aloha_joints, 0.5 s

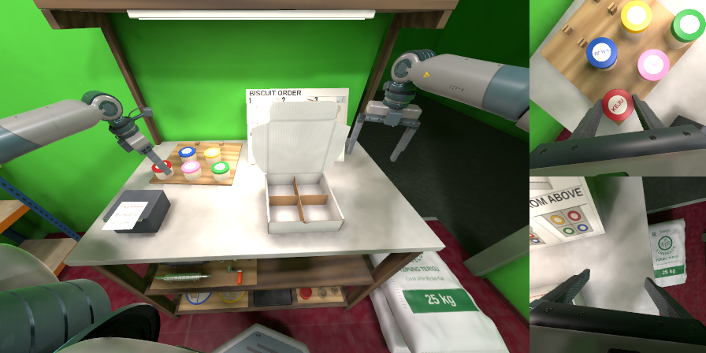R joints 105 22 -99 66 -76 93 -137, 737 -164 947, 0 0 -100, 0 -100 0, 128. L joints 118 86 -113 104 95 -80 -7, 520 571 868, 23 -11 -97, -41 -91 0, 67. Torso joints 562. Base. Camera 135 28 1294, 71 23 -66, 31 -95 0
[2.068, 1.509, -1.977, 1.814, 1.655, -1.391, -0.123, 0.52, 1.841, 0.387, -1.725, 1.150, -1.324, 1.627, -2.390, 1.00, 0.562, 0.000, 0.000, 0.000]

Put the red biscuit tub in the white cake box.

[2.175, 1.486, -1.959, 1.788, 1.699, -1.510, -0.117, 0.48, 1.839, 0.388, -1.725, 1.152, -1.325, 1.624, -2.389, 1.00, 0.563, 0.000, 0.000, 0.000]
